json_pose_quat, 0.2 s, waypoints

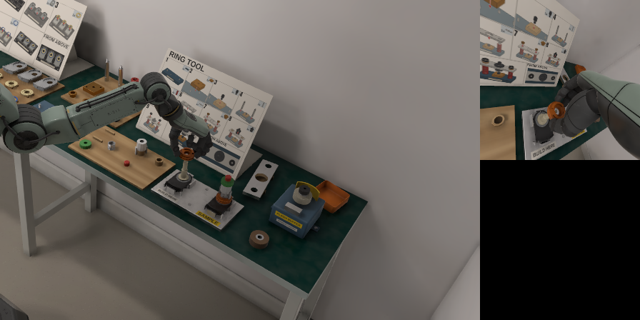R 765 -36 917, -1 0 -100, 99 -16 -1, 40, tips 19 26 148, 31 85 149, 8 85 149, -13 51 67. Camera 172 -1151 1863, 46 65 -60, 87 -45 18
{"arm": {"position": [0.765, -0.036, 0.917], "rotation": [0.005, -0.761, -0.649, 0.005], "gripper": 0.040, "thumb": [0.019, 0.026, 0.148], "index": [0.031, 0.085, 0.149], "middle": [0.008, 0.085, 0.149], "ring": [-0.013, 0.051, 0.067]}}

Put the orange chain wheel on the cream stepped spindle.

{"arm": {"position": [0.765, -0.035, 0.888], "rotation": [0.001, -0.762, -0.648, 0.003], "gripper": 0.025, "thumb": [0.020, 0.038, 0.146], "index": [0.030, 0.081, 0.149], "middle": [0.008, 0.081, 0.147]}}
